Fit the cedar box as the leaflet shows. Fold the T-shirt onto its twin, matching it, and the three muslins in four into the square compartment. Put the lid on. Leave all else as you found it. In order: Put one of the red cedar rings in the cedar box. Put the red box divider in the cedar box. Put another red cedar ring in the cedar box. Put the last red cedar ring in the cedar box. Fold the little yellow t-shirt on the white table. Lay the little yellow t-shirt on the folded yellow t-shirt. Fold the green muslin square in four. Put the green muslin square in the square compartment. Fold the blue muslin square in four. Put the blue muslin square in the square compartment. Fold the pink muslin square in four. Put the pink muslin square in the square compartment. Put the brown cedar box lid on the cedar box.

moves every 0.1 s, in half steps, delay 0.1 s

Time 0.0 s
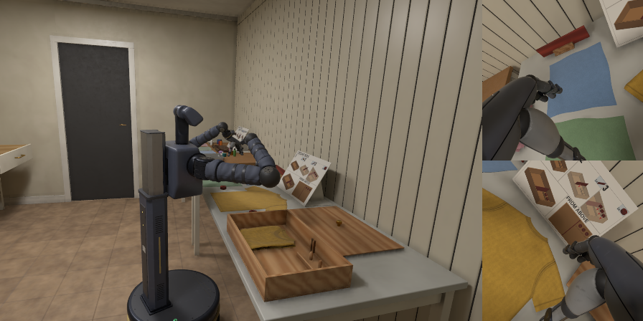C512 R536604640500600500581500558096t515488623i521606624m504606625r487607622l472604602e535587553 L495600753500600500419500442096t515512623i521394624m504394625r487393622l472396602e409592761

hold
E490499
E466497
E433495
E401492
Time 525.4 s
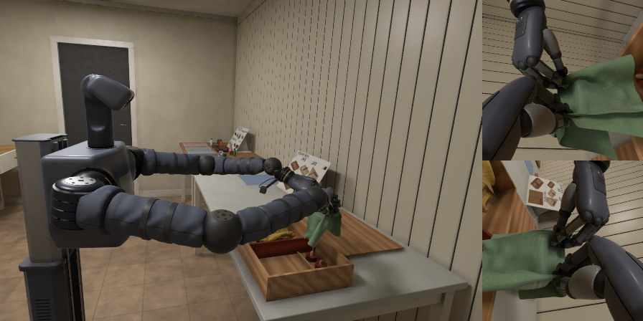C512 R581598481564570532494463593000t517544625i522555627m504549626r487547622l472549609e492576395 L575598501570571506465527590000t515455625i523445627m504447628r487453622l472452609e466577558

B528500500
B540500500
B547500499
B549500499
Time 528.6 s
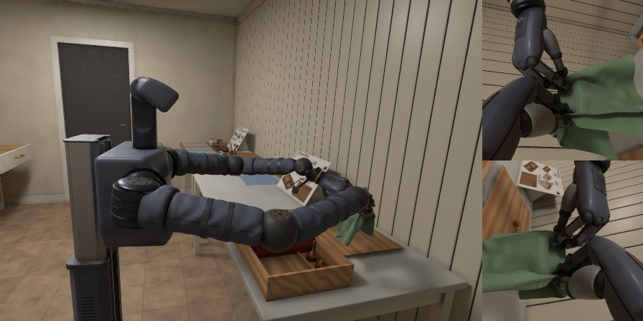C512 R612598485564570532494463593000t517544625i522555627m504549626r487547622l472549609e523576399 L606598505570571506465527590000t515455625i523445627m504447628r487453622l472451609e497577562

hold
hold
hold
hold
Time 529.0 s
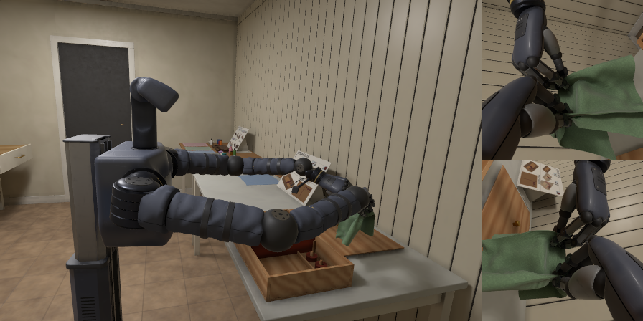C512 R612598485564570532494463593000t517544625i522555627m504549626r487547622l472549609e523576399 L606598505570571506465527590000t515455625i523445627m504447628r487453622l472452609e497577562

hold
hold
hold
hold
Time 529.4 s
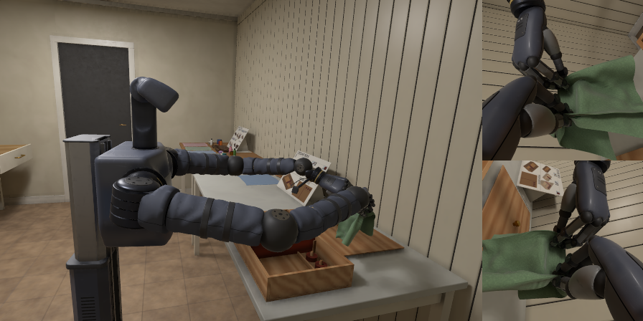C512 R612598485564570532494463593000t517544625i522555627m504549626r487547622l472549609e523576399 L606598505570571506465527590000t515455625i523445627m504447628r487453622l472451609e497577562

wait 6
R502508499 L502508501
R507518498 L506518502
R513530500 L511530503
R515540500 L513538504502498501500
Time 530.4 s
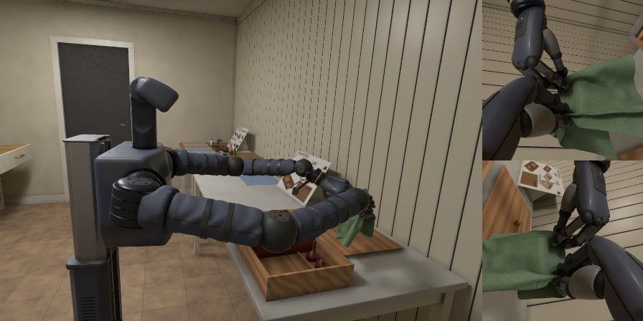C512 R612600485564570532494463593000t517544625i522555627m504549626r487547622l472549609e523577400 L607600505570571506465527590000t515455625i523445627m504447628r487453622l472452609e497578562

R511546499 L510546503
R505550497 L504550501
R501550496 L499550502
R497550497 L496552501
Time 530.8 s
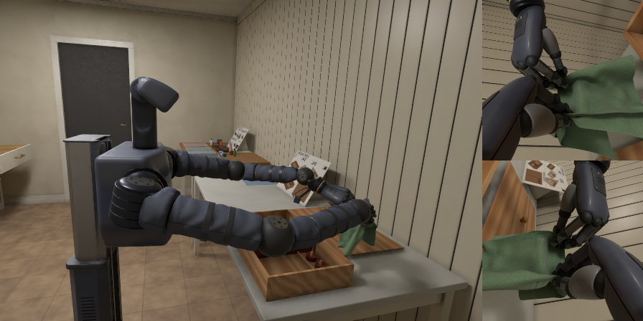C512 R615609485564570532494463593000t517544625i522555627m504549626r487547622l472549609e522583404 L609609505570571507465526590000t515455625i523445627m504447628r487453622l472451609e497583559

R487548494 L486548498
R476542491e491522466 L475542492
R463528485501500498500e491516445 L462528488
R453516482e489510434 L452514487501500498500e476508532
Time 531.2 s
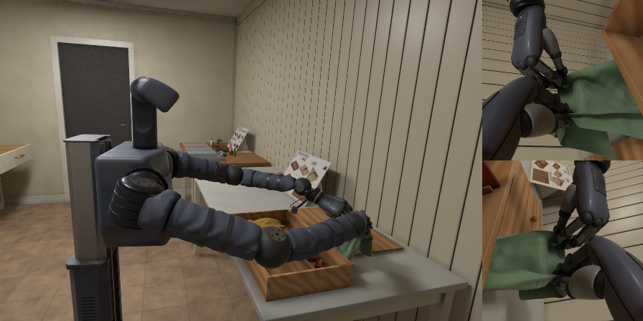C512 R611620484564570532494463593000t517544625i522555627m504549626r487547622l472549609e520590398 L605620504570571507465526590000t515455625i523445627m504447628r487453622l472452609e494589562

R449510482e488502436 L448510486e474510532
R449508482501502498500e489494438 L448510486501500498500e473518527
R451510483e488488442 L450510487
R451508483502500499500e492480450 L449510489
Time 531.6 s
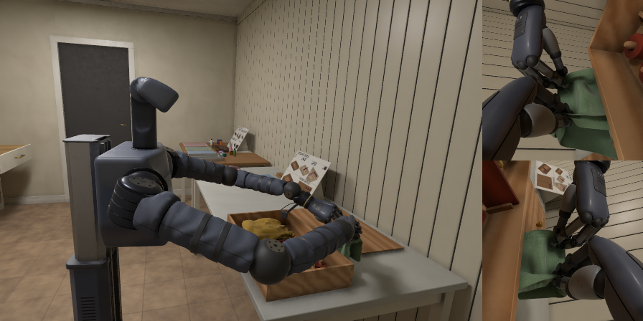C512 R600623481565569532493463593000t517544625i522556627m504549626r487547622l472549609e517589385 L594623501571570507465527590000t515455625i523445627m504447628r487453622l472452609e488593568

R451508483 L448508486501500498500
R450510485501500498500 L448508486
R452508486 L453508488
R453508488 L457510491501498498500
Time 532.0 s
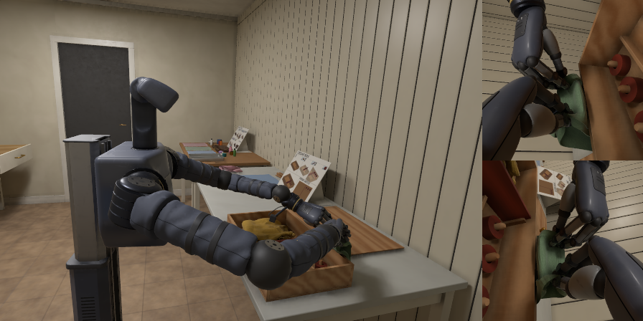C512 R590624478566567533493462592000t517544625i522555627m504549626r487547622l472549609e516583378 L584624498572569507466527590000t515455625i523445627m504447628r487453622l472452609e484597570

R454510486 L455510489
R455512482 L453510488
R455516482 L453512488502500501500
R457516483498502499500 L456514487502498499500
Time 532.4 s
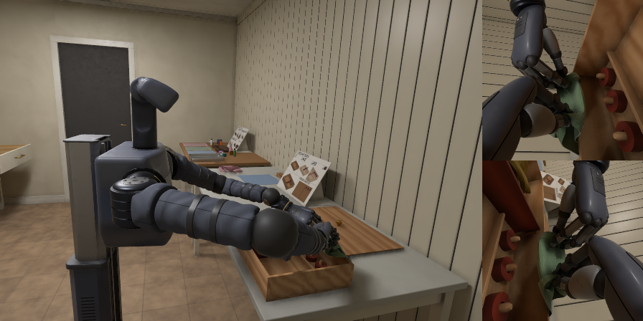C512 R580626476566567533492462592000t517544625i522556627m504549626r487547622l472549609e518565376 L574627496572569507465527590000t515455625i523445627m504447628r487453622l472452609e478603572

R458514485 L458516487502498499500
R458514485 L457514489
R458514485e493498483 L457512491
R460512486e493506483 L459514490
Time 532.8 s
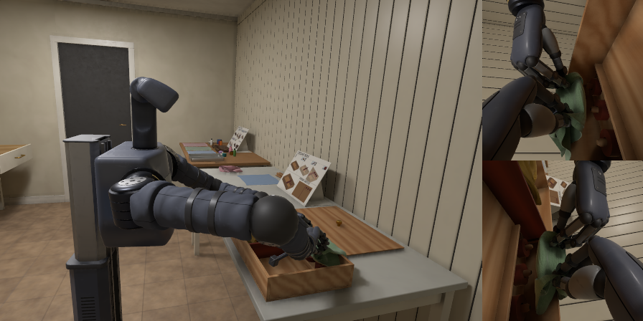C512 R570630472567567532493462592000t517544625i522556627m504549626r487547622l472549609e516560373 L564630492573568508465526590000t515455625i523445627m504447628r487453622l472452609e471610573

R462512487498502499500e493502483 L463514491502498501500
R464512487e495500490 L465512492
R466512488e493504483 L465510492
R467510490e491512481 L464512493
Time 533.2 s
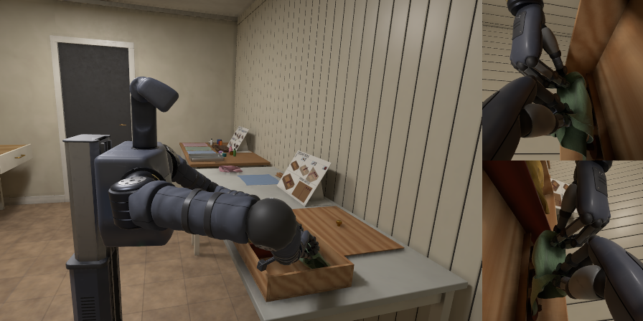C512 R562632470567567531493463593000t517544625i522556627m504549626r487547622l472549609e515560371 L556632490573568509464526590000t515455625i523445627m504447628r487453622l472452609e468613573

R468510488e492512485 L467510492501500502500
R468510488499502502500e493506488 L469512493
R470508489e495500490 L469510493501498502500
R469510491 L467510492
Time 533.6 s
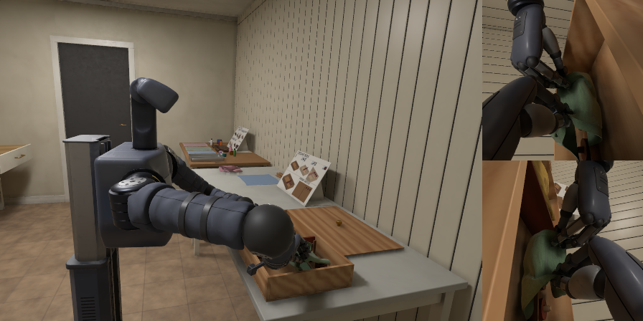C512 R554635468567568531494463593000t517544625i522556627m504549626r487547622l472549609e514562367 L548635488572569509464525590000t515455625i523445627m504447628r487453622l472452609e464616573

R468510488e493508488 L467512492
R468510488e489518480 L467510492
R474508490498500501500e490516484 L473508494
R481504492 L480506496501498502500
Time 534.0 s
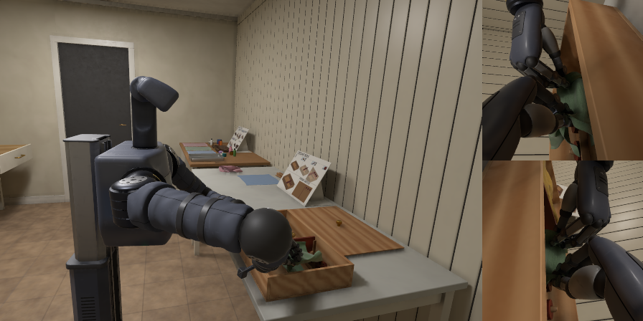C512 R547637466567568531494464593000t517544625i522556627m504549626r487547622l472549609e512564364 L541637486571569510463525590000t515455625i523445627m504447628r487453622l472452609e460619572

R489502497 L488504498
R497502497500502500500 L496502501502500501500
R501500498
hold
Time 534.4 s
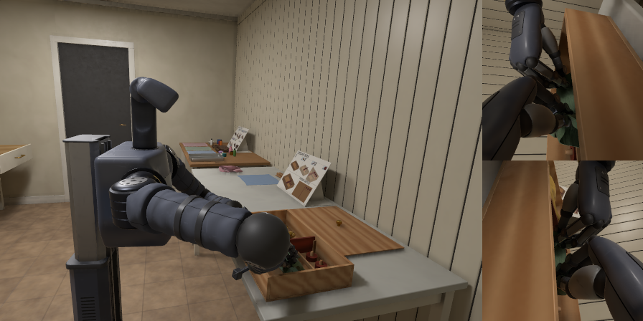C512 R545638465566569530495464593000t517544625i522556627m504549626r487547622l472549609e512564364 L539637485571570510463525590000t515455625i523445627m504447628r487453622l472452609e459620572

hold
hold
hold
hold
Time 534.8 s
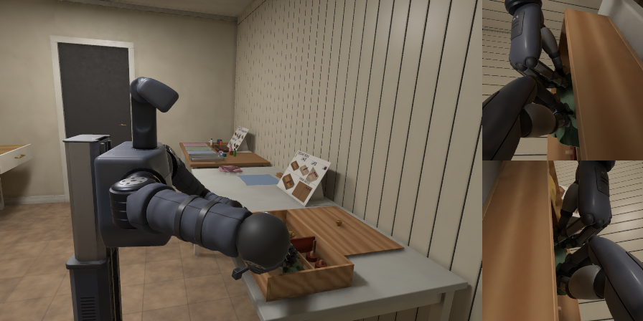C512 R545638465566569530495464593000t517544625i522556627m504549626r487547622l472549609e512564364 L539637485571570510463524590000t515455625i523445627m504447628r487453622l472452609e459620572

hold
R501502498499500504500 L498504501499500504500
R497504497498500508500 L496506501498500508500
R492506498497500510500 L494508500498500512500
R490508497496502513500 L490510499498500514500
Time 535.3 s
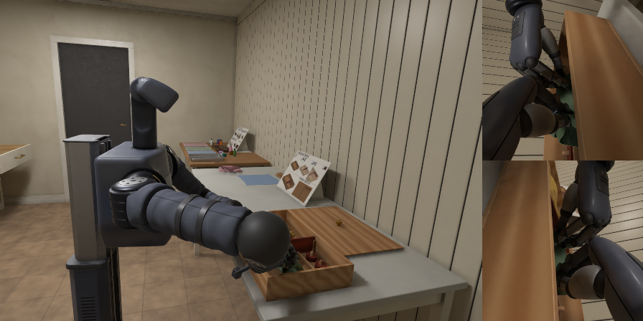C512 R544638465563572529496465594000t517544625i522556627m504549626r487547622l472549609e512564364 L538638485568573509462524589000t515455625i523445627m504447628r487453622l472451609e460620572

R491510495495502515500 L490510499495498515500
R491510495495500515500 L490510499495498515500
R490510497495500515500 L490510499497500516500
R490510497495500515500 L490512499497500516500
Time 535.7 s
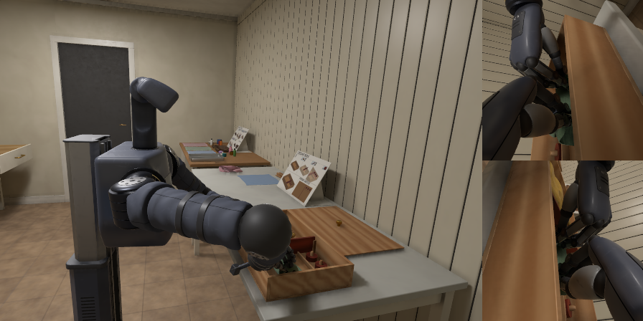C512 R541641464554580526500469595000t517545625i522556627m504549626r487547622l472549609e513560366 L535641484559581507459522588000t515455625i523445627m504447628r487453622l472452609e461618573

R492508498497500511500 L492510500496500513500
R495504496498502508500 L494506500497500510500
R499502498498502506500
hold
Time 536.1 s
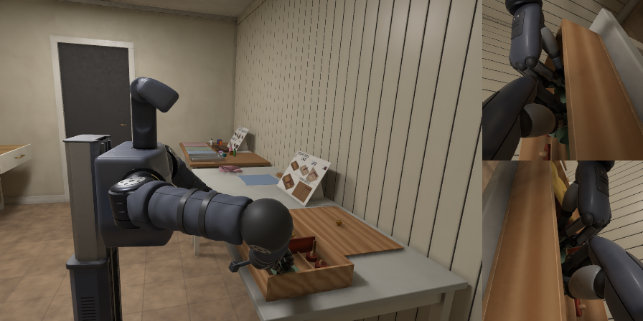C512 R539643464549584525503470595000t517545624i522556627m504549626r487547622l472549609e513559367 L534643484553585505458522588000t515455625i523445627m504447628r487453622l472452609e462618573

R501500498500500500500
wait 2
Rt503536480m501488493r500501500 Lt505461479l500499500
Rt501524487i497483492m501495495r500506500l499505500 Lt503474487i497518492m501509493r500495500l499495501
Rt499500497i498499497m500511500r499513501l498513501 Lt501499497i498499499m500493499r500489500l498484501
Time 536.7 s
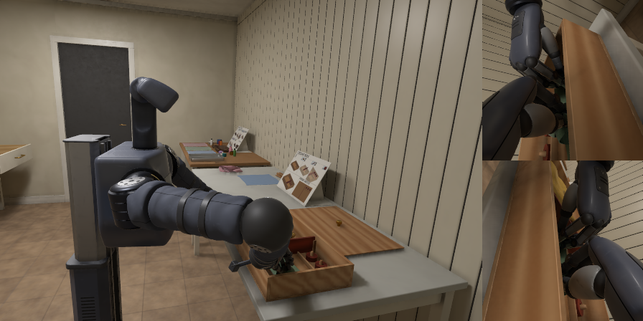C512 R539643464548584525503470595000t517545624i522556627m505549627r487547622l472549609e513558367 L534643484553585505458522588000t515455625i523445627m504447628r487453622l472451609e462618573

Rt498482500i500511499m499515500r500516501l499520500 Lt500515500i499489499m500488499r500481500l500480500
Rt498478501i501514500m499519501r500517500l501516500 Lt500522500i498485500m500487499r500486500
Rt498480501i501512499m500512499r501511499 Lt500523500i498487498m500488498r500491500
Rt499492500i500504499m500505499l501504499 Lt500510500i499495499m500495499r500495500l501497499
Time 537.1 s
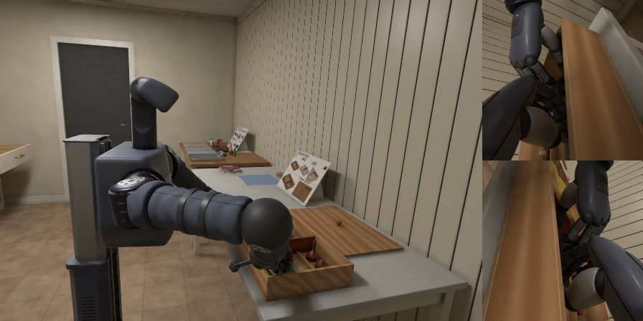C512 R540643463549584524503470595027t515526624i521570626m504566626r487567622l472569610e513558367 L534643485553585505457521588026t515473624i522431626m504434626r487434622l472431610e462617573

Rt500499500i500499499 Lt500502500i499501499m500496499
Rm500503500 Lt500498500i500502500
Rm501504500 Lm500496500
R498498506t500501500
Rm501505501 L499496496m500495501
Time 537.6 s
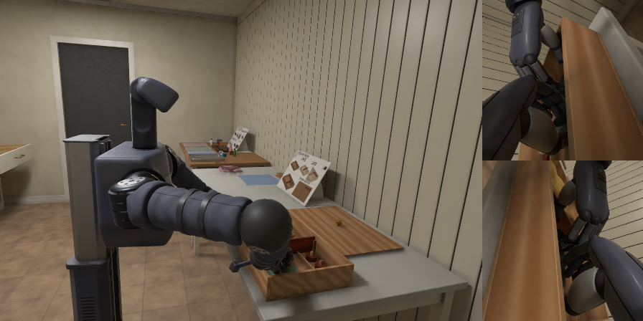C512 R540643463549584525503470595028t515525624i521569625m504566625r488569621l472571609e513559366 L534643485553585505457521588028t515475624i521431625m504434624r487431622l472429609e461617573

R496496505 L499494496
L501494496m500494501
R494498505
R494498505 L501496496
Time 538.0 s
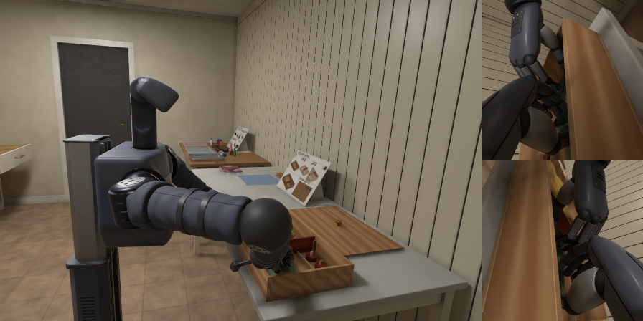C512 R540642463549584525504470595028t515525624i521569625m504568625r488569621l472571609e513558366 L533643485553585505457521588028t515475624i521432625m504433625r487431622l472429609e461617574

hold
L501496496m500495501
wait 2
R496494505 L501490496
R495486503498498501500 L501482496499500502500
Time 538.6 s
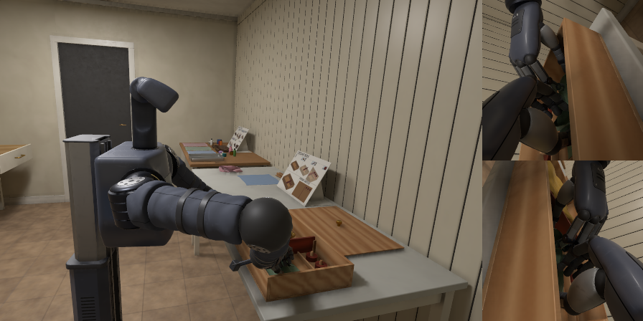C512 R540642463548584525504470595028t515525624i521569625m504568625r488569621l472571609e513558366 L533642485553585505457521588029t515475624i521432625m504431625r487431622l472429609e461617574

R495478503497498503500 L499476496499500504500
R495474503496498505500 L499470498500500506500
R496470501496498505500 L500468500500500506500
R497468497496498505500 L499466502498500506500m500497500
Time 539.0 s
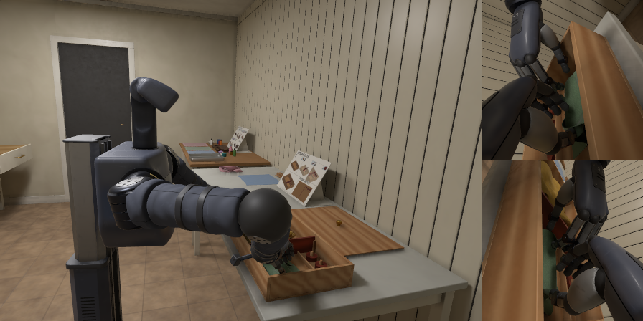C512 R540637463546585524504471596029t515525624i521569625m504569625r488569621l472571609e512553366 L533638485551586505457521588029t515475624i521432625m504431626r487431622l472429609e464615574

R498464493498500508500 L496462507496498507500
R500462487497504510500 L494458513495494509500
R504458478499508510500m500498500 L490458520493490508500m500502500
R505456470500510513500e472444489 L488458528491486510500m500504500
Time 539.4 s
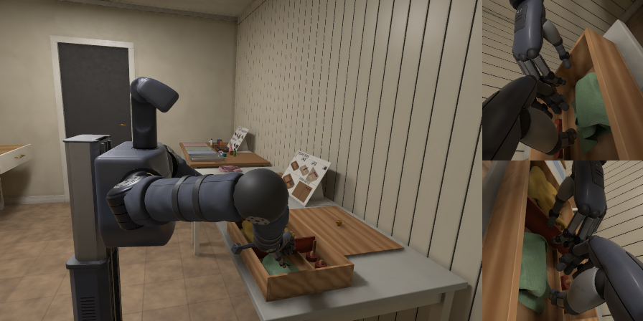C512 R540629461541589522508473596030t515525624i521569625m505571626r488569621l472571609e508541365 L532629487545589503453521586031t515475624i521432625m504428626r487431622l472429609e466610577

R507456464500510513500e468446488 L486456533490482512500
R508462467500510513500e468462480 L485456535490482512500
R506478479502506509500 L485458535491482510500
R502492492 L486460531491482510500
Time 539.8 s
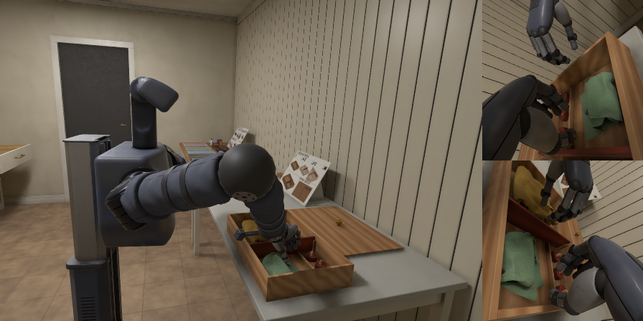C512 R541620453534592520518473595028t515525624i521569625m505569625r488569621l472571609e502533361 L528619494538593501440523577029t515475624i521432625m504432626r487431622l472429609e463605581

L492476519
L498492508
hold
hold
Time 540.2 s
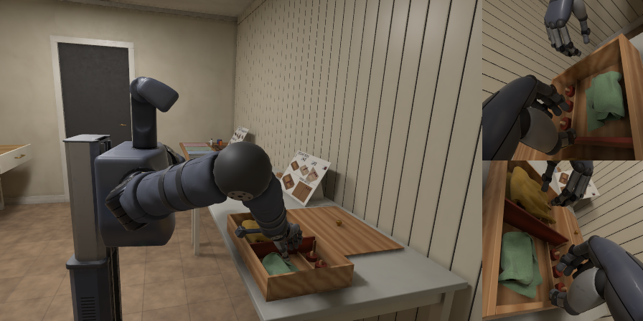C512 R541620453534592520518473595028t515525624i521569625m505569625r488569621l472571609e502533361 L527615498534594501435523572029t515475624i521432625m504432626r487431622l472429609e463603583

hold
R497500503
R488498513505496506500
R476494524510492509500
R466490529513490512500
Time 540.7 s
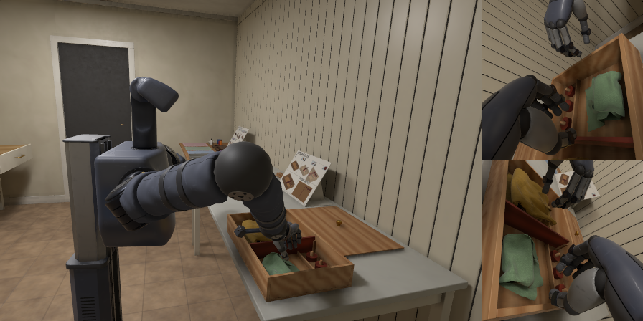C512 R539620455531592523517471594028t515525624i521569625m505569625r488569621l472571609e502535360 L527615498534594501435523572029t515475624i521432625m504432626r487431622l472429609e463603583

R456484535514486517500
R447480538515482521500
R442478535516480524500e502546480
R442476526513482525500e498556472
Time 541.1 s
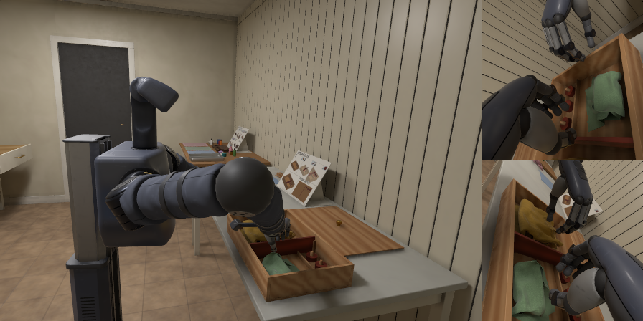C512 R530616463517593534511464593028t515525624i521569625m505569625r488569621l472571609e503540358 L527615498534594501435523572029t515475624i521432625m504432626r487431622l472429609e463603583

R447476515510484524500e494560471
R454478501504486522500e488560469
R464480489498490520500e483560466 L500500500
R478488475493498517500e478560468
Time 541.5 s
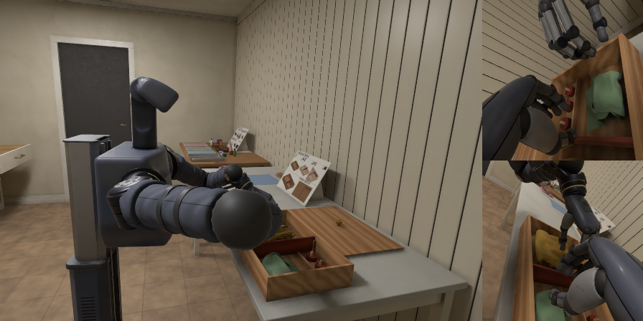C512 R516611466494591541506460591028t515525624i521569625m505569625r488569621l472571609e500555350 L527615498534594501435523572029t515475624i521432625m504432626r487431622l472429609e463603583

R493496462485506514500e474556469
R509500450480514511500e470552468 Le501496504
R524504442477524508500e466546469 Le498492506
R535508433475534505500e461538471
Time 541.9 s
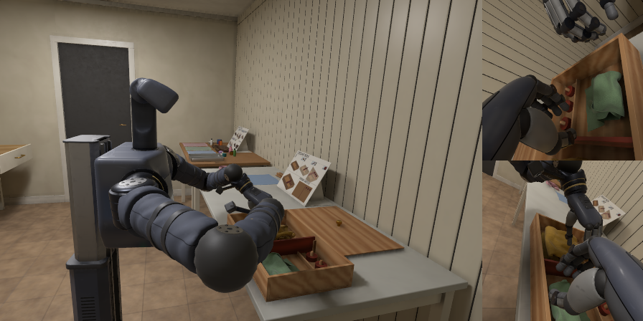C512 R516610456488595530516472595028t515525624i521569625m505569625r488569621l472571609e493566343 L527615498534594501435523572029t515475624i521432625m504432626r487431622l472429609e463603583

R543508425474540503500e462530474
R549506421475544501500e463522476
R550502419475548499500e463520476
R547498420478548497500e468516482
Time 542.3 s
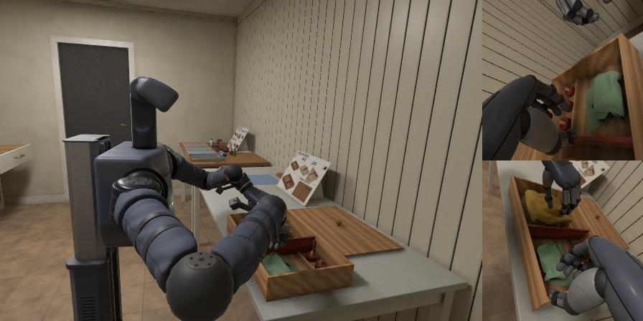C512 R526612439493599514546491588028t515525624i521569625m505569625r488569621l472571609e485572337 L527615498534594501435523572029t515475624i521432625m504432626r487431622l472429609e463603583

R541496427482544497500e473508486
R534494435487540496500e476506489
R529492446489534495500e480506490
R521494458491524495500e487500494
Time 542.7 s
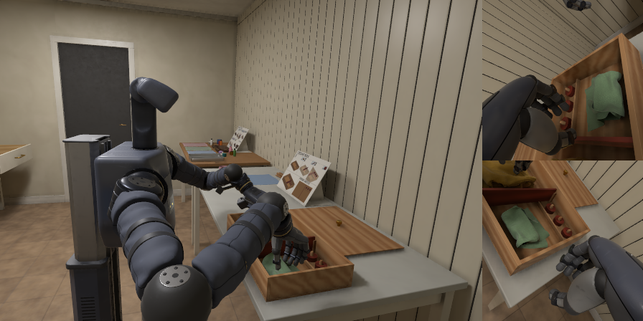C512 R535611422498600503572499569028t515525624i521569625m505569625r488569621l472571609e479574334 L527615498534594501435523572029t515475624i521432625m504432626r487431622l472429609e463603583

R512496474495514496500e492500498
R505496489498508499500
hold
hold
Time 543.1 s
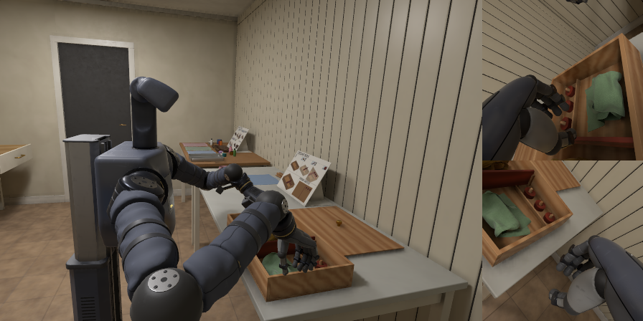C512 R537610417499600500579500561028t515525624i521569625m505569625r488569621l472571609e478574333 L527615498534594501435523572029t515475624i521432625m504432626r487431622l472429609e463603583

L502500499499498502500m500501500r500501500l500501500
L508502494499492504500t500496500i500505500m500506500r500505500l500505500
L516506488499486504500
L528508483498478508500t500496500i500505500m500506499r500505500l500505500
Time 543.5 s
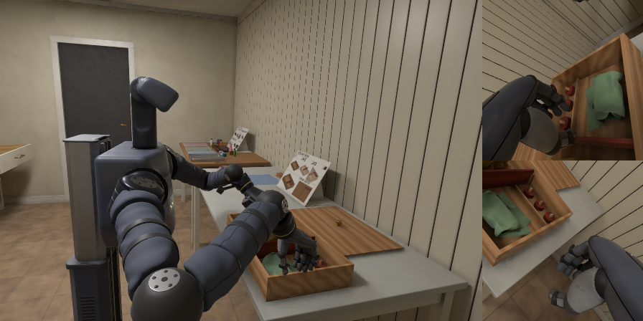C512 R537610417500600500579500561028t515525624i521569625m505569625r488569621l472571609e478574334 L528616497532595502432522569024t515473624i521434625m504435626r487434622l472432609e466604581

L536510477497472510500t500496500i500505500r500504500l500504500
L539512474497470510500m500502500
L539512474497470510500t500497500i500502500
L539512474497470511500t500494499i500503499m500502500
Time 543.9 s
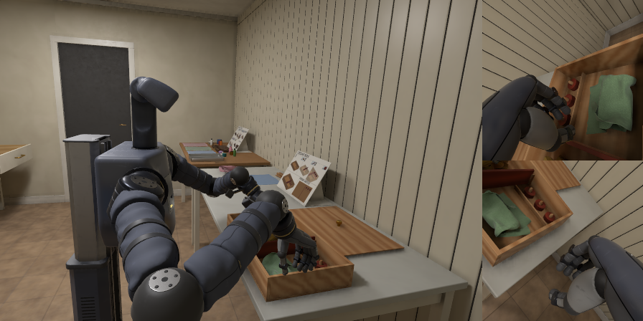C512 R537610417500600500579500561028t515525624i521569625m505569625r488569621l472571609e478574334 L536618492525597505417518553015t515469624i521440625m504439625r487439622l472437609e476609569

L537514474497468511500t500498500i501500500m500501500
L537512476497468510500t500495498i500503499m500502499
L537514476497470510500t500501500i500499500m500499500
L535518475497470510500t499502501
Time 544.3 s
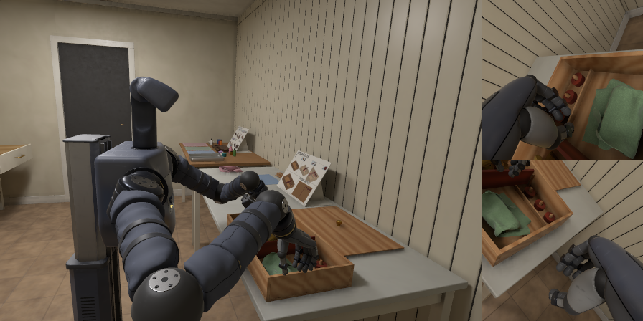C512 R537610417500600500579500561028t515525624i521569625m505569625r488569621l472571609e478574334 L544621487514599507406512531008t516464623i521442625m504441625r487439622l472437609e485611556

L530522476497470510500i500498501
L526526476495470509500t500501501
L523530478493470508500
L518534480493470508500
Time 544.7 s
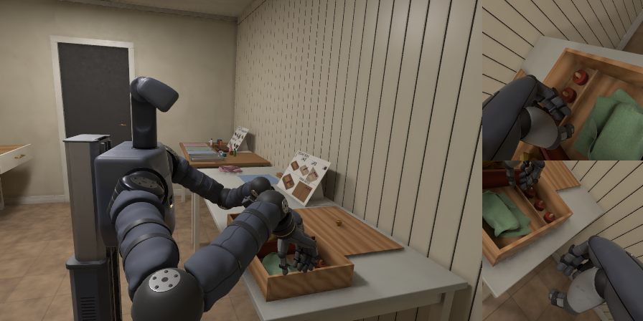C512 R537610417500600500579500561028t515525624i521569625m505569625r488569621l472571609e478574334 L550627481505600506400504508012t515467625i521440626m504440625r487439622l472437609e489613545

L514536481496472507500
L512538481496474507500
L512538481494474507500
L510536482494476505500
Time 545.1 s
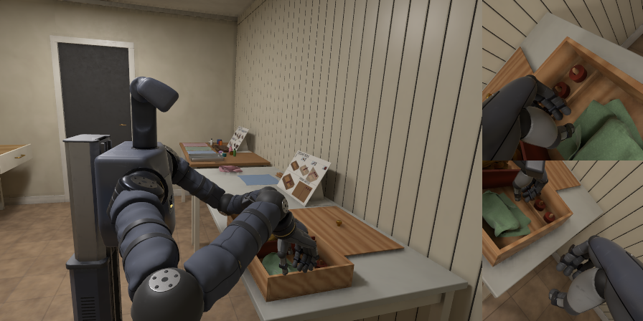C512 R537610417500600500579500561028t515525624i521569625m505569625r488569621l472571609e478574334 L553635477498600502401498486012t515467625i521440626m504440625r487439622l472437609e490616536

L507534485496480505500
L503532490497486503500e500506485
L500528494498492501500
L499522498
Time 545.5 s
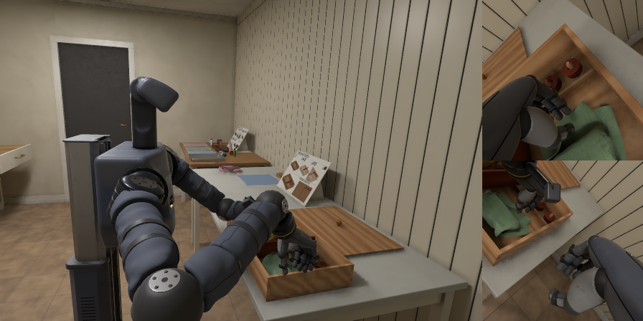C512 R537611417499600500579500561028t515525624i521569625m505569625r488569621l472571609e478574334 L554642474494600499404494473012t515467625i521440626m504440625r487439622l472437609e490618532

L496522499
L494520498
L494520500
L496516501
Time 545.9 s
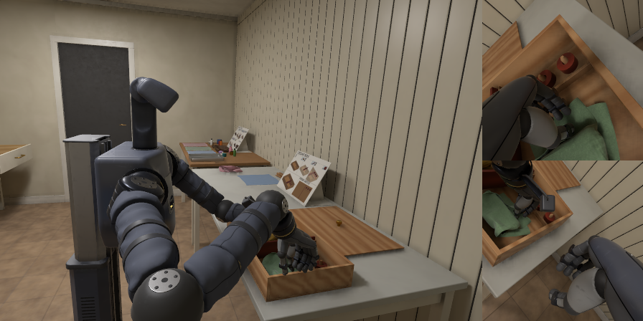C512 R537610417500600500579500561028t515525624i521569625m505569625r488569621l472571609e478574334 L553647473494600498404494473012t515467625i521440626m504440625r487439622l472437609e488620532

L498512499
hold
hold
hold
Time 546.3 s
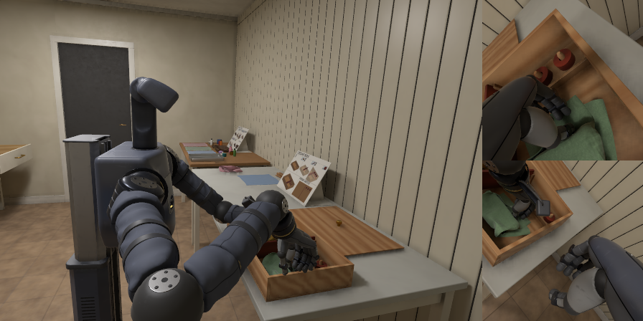C512 R537610417500600500579500561028t515525624i521569625m505569625r488569621l472571609e478574334 L553649473494600498404494473012t515467625i521440626m504440625r487439622l472437609e487621532

L500504500499500502500
L500506500499500504500
L500506500499500504500
hold
hold
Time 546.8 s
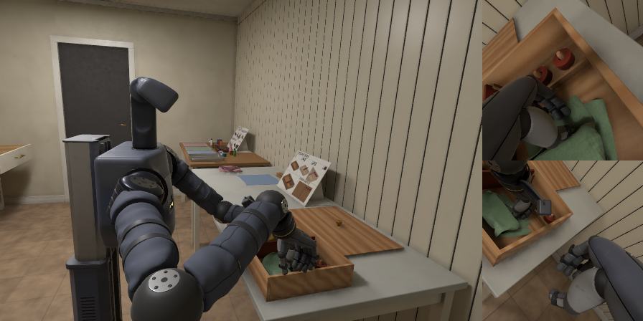C512 R537610417500600500579500561028t515525624i521569625m505569625r488569621l472571609e478574334 L553649473493600498404493473012t515467625i521440625m504440625r487439622l472437609e487621531

L496506499t500508500i500490500m499491501r500492500l500492500
L492506498501500498500t500517500i500480499m499482500r501487500l499484500
L490504497t500524500i499470498m499473500r501481500l499478501
L494504500502500499500t500526500i499460497m500465499r500478501l500480499
